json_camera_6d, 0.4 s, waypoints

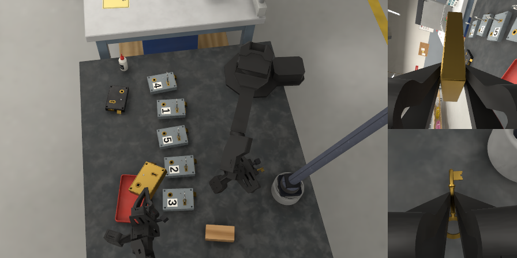R 199 143 1479, 46 16 87, 46 80 -39, 3. L -134 181 1244, -7 -80 59, 21 57 80, 20. Camera 1400, 2 -46 -89
{"right": {"position": [0.199, 0.143, 1.479], "rotation": [0.758, -0.579, -0.299, 0.458, 0.800, -0.387], "gripper": 0.003}, "left": {"position": [-0.134, 0.181, 1.244], "rotation": [0.975, -0.179, -0.129, 0.210, 0.569, 0.795], "gripper": 0.020}}

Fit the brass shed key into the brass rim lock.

{"right": {"position": [0.171, 0.118, 1.387], "rotation": [0.779, -0.587, -0.218, 0.459, 0.772, -0.439], "gripper": 0.000}, "left": {"position": [-0.134, 0.181, 1.244], "rotation": [0.975, -0.180, -0.132, 0.212, 0.568, 0.795], "gripper": 0.010}}
